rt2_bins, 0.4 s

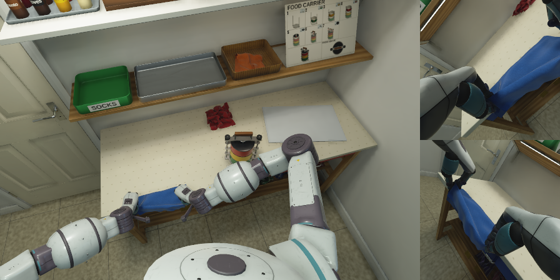R 541 49 845, 6 3 -100, 90 42 7, 0, tips 19 47 155, 27 59 153, 6 60 154. L 575 304 845, 9 17 -98, -99 15 -7, 0, tips 22 -46 154, 32 -63 155, 6 -59 153. Base. Camera 49 21 2036, 56 -14 -81, -27 -96 -2

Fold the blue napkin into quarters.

0 136 128 135 128 128 128 254 128 128 128 128 128 128 128 128 128 133 127 133 129 127 128 255 128 128 128 128 128 128 128 128 128 128 128 128
